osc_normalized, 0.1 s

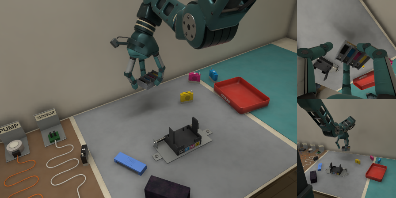R 513 33 129, -1 -1 -100, 28 -96 0, 61, tips 0 -45 153, 31 18 156, -31 18 156. Base. Camera -112 287 541, 75 -31 -59, -43 -90 -7

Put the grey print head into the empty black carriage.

[-0.093, 0.003, 0.003, -0.013, 0.000, -0.024, 0.37, 0.000, 0.000, 0.000, 0.000, 0.000, 0.000, 0.000, 0.000, 0.000, 0.000, 0.000, 0.000]
